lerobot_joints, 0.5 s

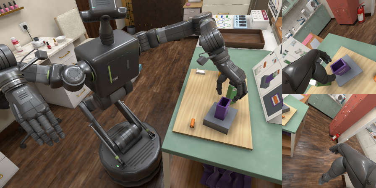R joints 59 129 -19 121 123 -69 14, 306 -415 1092, 0 0 -100, 100 0 0, 96, tips 15 -12 123, 21 106 124, 4 106 125, -13 107 122, -28 104 102. L joints 117 37 -92 95 73 -79 62, 596 146 981, -1 0 -100, -100 -3 1, 44, tips 15 -16 125, 24 -75 126, 7 -75 125, -10 -42 57, -22 -41 52. Torso joints 181. Base. Camera 767 -435 1466, -59 49 -64, 70 70 -11
{"right_j1.pos": 58.8, "right_j2.pos": 129.2, "right_j3.pos": -18.9, "right_j4.pos": 121.4, "right_j5.pos": 122.8, "right_j6.pos": -69.0, "right_j7.pos": 14.2, "right_grip.pos": 100, "right_thumb_x.pos": 14.9, "right_thumb_y.pos": -12.0, "right_thumb_z.pos": 123.1, "right_index_x.pos": 21.1, "right_index_y.pos": 105.6, "right_index_z.pos": 124.2, "right_middle_x.pos": 3.9, "right_middle_y.pos": 106.3, "right_middle_z.pos": 125.3, "right_ring_x.pos": -12.5, "right_ring_y.pos": 106.7, "right_ring_z.pos": 121.6, "right_little_x.pos": -28.2, "right_little_y.pos": 104.4, "right_little_z.pos": 102.2, "left_j1.pos": 117.2, "left_j2.pos": 37.3, "left_j3.pos": -92.3, "left_j4.pos": 95.0, "left_j5.pos": 73.0, "left_j6.pos": -78.6, "left_j7.pos": 61.7, "left_grip.pos": 46, "left_thumb_x.pos": 15.2, "left_thumb_y.pos": -16.2, "left_thumb_z.pos": 124.7, "left_index_x.pos": 23.8, "left_index_y.pos": -75.3, "left_index_z.pos": 125.8, "left_middle_x.pos": 6.8, "left_middle_y.pos": -75.2, "left_middle_z.pos": 125.4, "left_ring_x.pos": -10.0, "left_ring_y.pos": -41.7, "left_ring_z.pos": 57.4, "left_little_x.pos": -21.9, "left_little_y.pos": -40.9, "left_little_z.pos": 52.0, "t1.pos": 181.0, "forward.pos": 0.0, "left.pos": 0.0, "turn_left.pos": 0.0}

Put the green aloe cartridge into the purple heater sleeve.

{"right_j1.pos": 58.7, "right_j2.pos": 129.1, "right_j3.pos": -19.3, "right_j4.pos": 121.6, "right_j5.pos": 122.5, "right_j6.pos": -68.7, "right_j7.pos": 14.3, "right_grip.pos": 100, "right_thumb_x.pos": 14.9, "right_thumb_y.pos": -12.0, "right_thumb_z.pos": 123.1, "right_index_x.pos": 21.1, "right_index_y.pos": 105.6, "right_index_z.pos": 124.2, "right_middle_x.pos": 3.9, "right_middle_y.pos": 106.3, "right_middle_z.pos": 125.3, "right_ring_x.pos": -12.6, "right_ring_y.pos": 106.7, "right_ring_z.pos": 121.6, "right_little_x.pos": -28.2, "right_little_y.pos": 104.3, "right_little_z.pos": 102.2, "left_j1.pos": 115.1, "left_j2.pos": 52.5, "left_j3.pos": -86.1, "left_j4.pos": 91.4, "left_j5.pos": 90.0, "left_j6.pos": -70.4, "left_j7.pos": 16.6, "left_grip.pos": 51, "left_thumb_x.pos": 15.4, "left_thumb_y.pos": -14.0, "left_thumb_z.pos": 124.7, "left_index_x.pos": 23.8, "left_index_y.pos": -79.0, "left_index_z.pos": 125.7, "left_middle_x.pos": 6.8, "left_middle_y.pos": -78.4, "left_middle_z.pos": 125.3, "left_ring_x.pos": -9.9, "left_ring_y.pos": -40.9, "left_ring_z.pos": 63.3, "left_little_x.pos": -21.7, "left_little_y.pos": -39.8, "left_little_z.pos": 58.1, "t1.pos": 182.9, "forward.pos": 0.0, "left.pos": -0.1, "turn_left.pos": 0.0}
